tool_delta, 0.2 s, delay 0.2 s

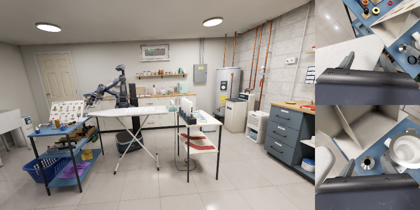R -1093 427 1779, -34 74 -58, -84 5 54, 73. L -873 338 1681, -37 83 -42, -76 0 65, 73. Base. Camera 543, -1 23 97, 100 5 0

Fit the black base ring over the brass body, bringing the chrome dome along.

R486495537492492501500 L499500500500500500500
